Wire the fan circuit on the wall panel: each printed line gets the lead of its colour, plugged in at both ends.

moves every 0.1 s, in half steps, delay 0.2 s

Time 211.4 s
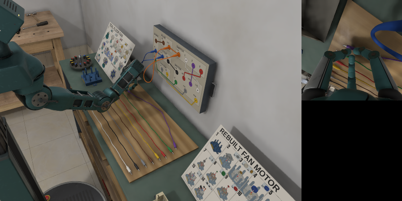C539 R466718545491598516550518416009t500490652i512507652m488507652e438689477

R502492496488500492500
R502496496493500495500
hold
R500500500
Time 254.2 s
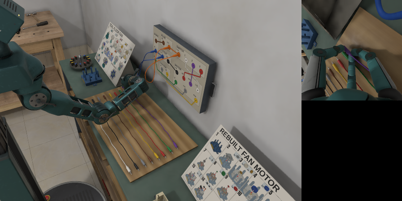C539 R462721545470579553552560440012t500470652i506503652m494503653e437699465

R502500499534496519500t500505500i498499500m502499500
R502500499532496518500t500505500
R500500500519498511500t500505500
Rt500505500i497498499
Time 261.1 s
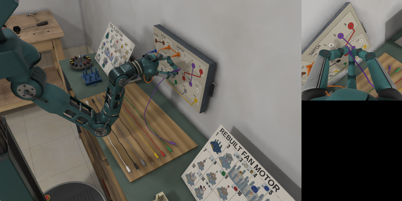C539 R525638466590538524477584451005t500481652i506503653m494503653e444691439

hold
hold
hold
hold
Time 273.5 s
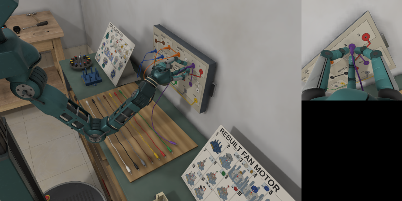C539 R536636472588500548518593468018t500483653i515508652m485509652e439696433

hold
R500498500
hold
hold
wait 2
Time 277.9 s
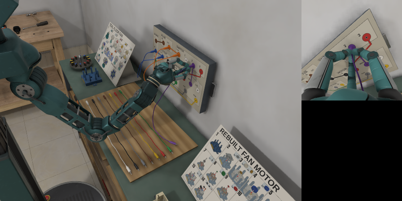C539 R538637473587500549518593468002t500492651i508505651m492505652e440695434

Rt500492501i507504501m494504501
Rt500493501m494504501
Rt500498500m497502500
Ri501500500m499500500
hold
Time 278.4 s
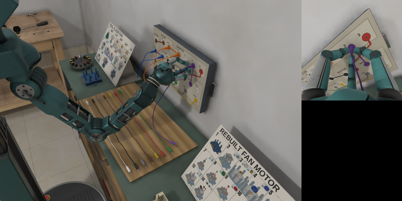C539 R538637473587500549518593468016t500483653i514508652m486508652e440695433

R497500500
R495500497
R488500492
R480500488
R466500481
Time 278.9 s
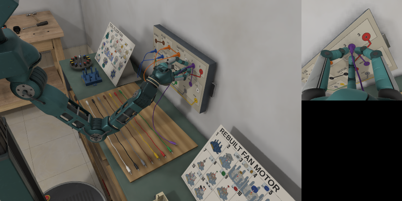C539 R538637473587500549518593468018t500483652i515509652m485509652e440695433

R459502474498500501500
R452508467493500503500
R453520464484498505500
R469536468476496509500
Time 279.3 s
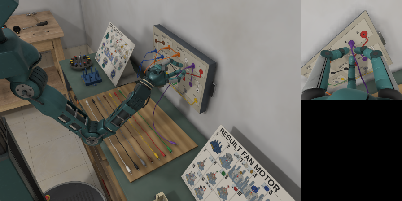C539 R530637468587501549517593467018t500483652i515509652m485509652e436698431

R491548476470494514500
R507556484467494516500
R514556489464494516500
R515554490465492518500
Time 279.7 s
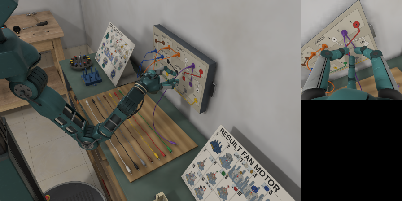C539 R525646463585517550511587451018t500483652i515509652m485509652e433700427

R515554490467492519500
R514554489467492519500
R513554487467492519500
R510552487468490521500
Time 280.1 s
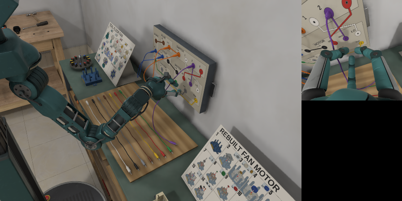C539 R528658460579540547504573432018t500483652i515509652m485509652e438697424

R510552487469490522500
R509554485469490522500
R506554485472490523500
R503552485472490523500
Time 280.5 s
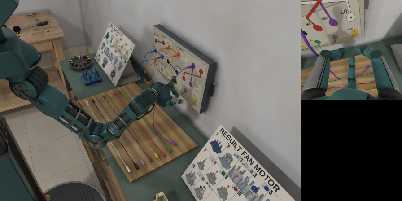C539 R530670457568561541499556417018t500483652i515509652m485509652e444693423

R500552484472490525500
R500552484472488525500
R499552483472488525500
R496552483475488526500
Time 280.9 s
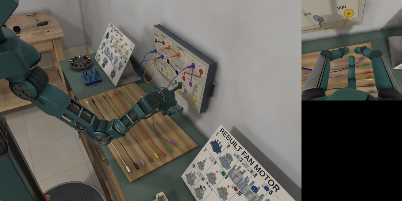C539 R530682453552579531497538408018t500483652i515509652m485509652e449688423

R495550484476490527500
R495550481476490527500
R493550482476488527500
R492550481476488527500
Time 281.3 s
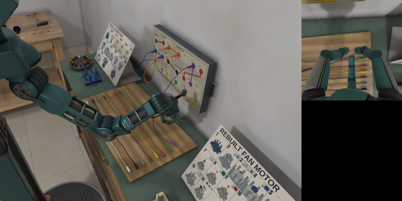C539 R528694449533592519499520402018t500483652i515509652m485509652e454682424

R493550482477488529500
R493550485480490526500
R494548487484492521500
R498544491490494513500
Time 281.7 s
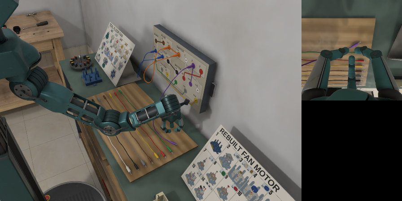C539 R526705445511599505506505400018t500483652i515509652m485509652e459676426

R503536497493496508500
R503522500
hold
hold
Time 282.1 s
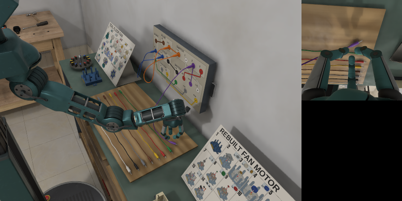C539 R525713443502600499509499400018t500483652i515509652m485509652e462672427

hold
Rt500501500i510506500m501499500
hold
Ri511506500
Ri512507500
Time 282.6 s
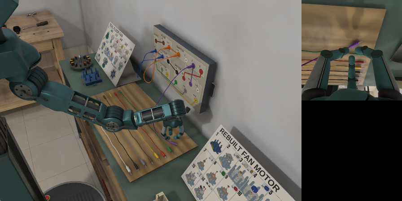C539 R526714443502600499509499400020t500483652i519511652m486508652e462671427

Ri511507500
hold
hold
hold
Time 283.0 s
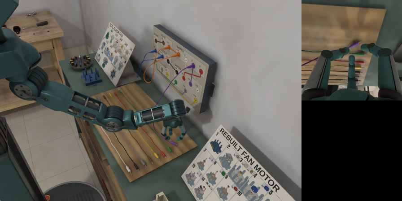C539 R526714443502600499509499400030t500484652i532519652m486508652e462671427

hold
R498514501500502500500
R500526503500504500500
R500532503500504500500
R498528501500504500500
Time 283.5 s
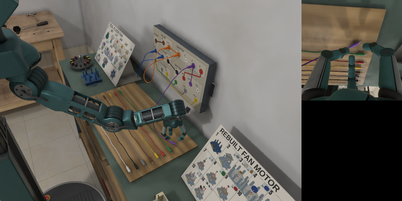C539 R526715443502600499509499400032t500484652i535520652m486508652e462672427

R498526501
R500522500
R500518500
R500514500
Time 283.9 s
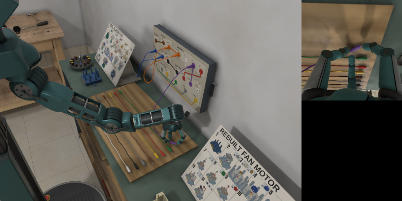C539 R525721444502600499506499400032t500484652i535520652m486508652e460674427

Ri500500501
R497506500501500502500
Ri498499501
hold
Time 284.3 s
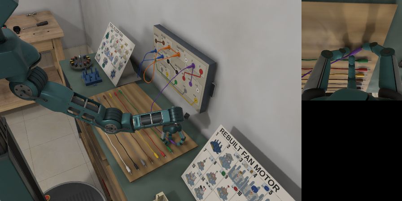C539 R526723444502600499506499400032t500484652i536521652m486508652e460674427

Ri498499501m500500501
Ri498499500
Ri498499499
Ri498499498m499500500
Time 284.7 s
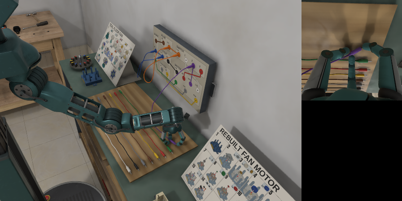C539 R526723444503600499506499400032t500484652i535520653m486508652e460675427

hold
Ri500500498
Ri502501500m497501500
Ri503502501m497502500
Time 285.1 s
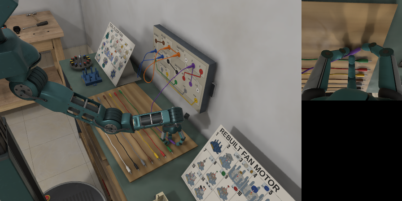C539 R525723444502600499506499400030t500484652i533519652m487508652e460674427

Rt500500501i502501502
Rt500505501m508495500
Rt500511500
Rt500511500m508495500
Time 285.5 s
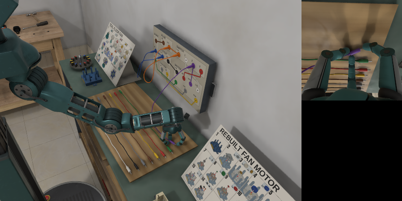C539 R525723444502600499506499400033t500485652i536521652m485509652e460674427

Rt500512500m506497500
Rt500515497m509495498
Rt500515493m511493495
Rt500510491m514492492
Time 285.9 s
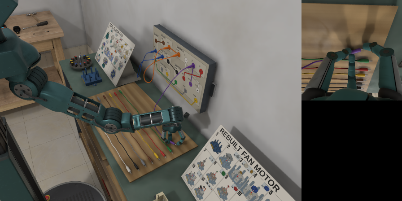C539 R525722445502600500506500400025t500490655i536521653m490506654e460674427

Rt500498496
Rt500493497
Rt500495495i499500500m513493492
Rt500498495i499499499
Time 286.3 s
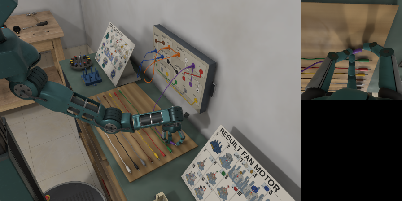C539 R525723444502600500506499400023t500492653i536521653m491505654e460674427

Rt500504497i498499499m508495493
R502504499t500507501i497498499m504498496
hold
Ri500500501m495503504
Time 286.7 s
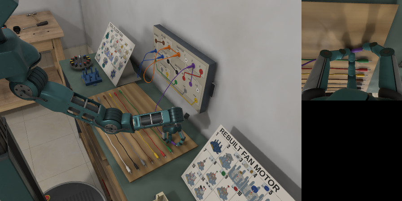C539 R525723444502600499506499400023t500487649i536521652m497502651e460675427

Rm491505506
Rm490506506
Rm491505505
Rt500503500
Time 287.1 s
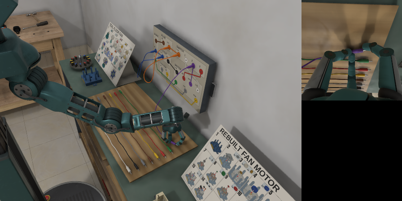C539 R525723444502600499506499400022t500491651i535520653m493504653e460674427

Rt500504500
Rm494504503
Rt500503499m496503501
Rm497502500
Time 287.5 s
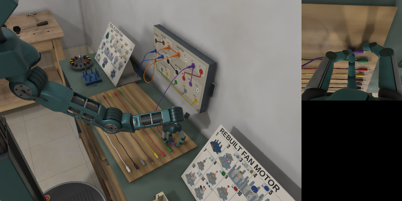C539 R526723444502600499506499400022t500494651i535520653m491505654e460674427

Rt500502499m499500498
Rm501499498
Rm504498498
Rm506497499
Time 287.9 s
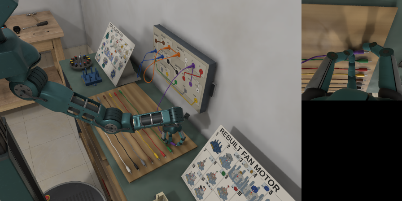C539 R525723444502600499506499400021t500496651i535520653m490506653e460674427

Ri499500499m507496499
R505504496m508496500
R515504493
R524504488
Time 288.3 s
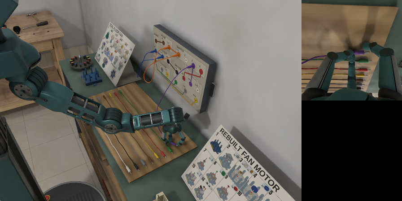C539 R525723444502600499506499400019t500496651i535520653m493504652e460674427

R529506485m505497497
R524508485m502499497
Rm498501498
R506506495m498501498
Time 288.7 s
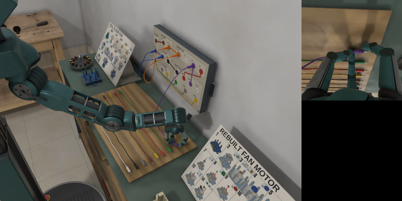C539 R529723442502600499506499400018t500495651i535520652m494503654e463669426

Rm497501498
Rm499500499
Rm501499500
hold
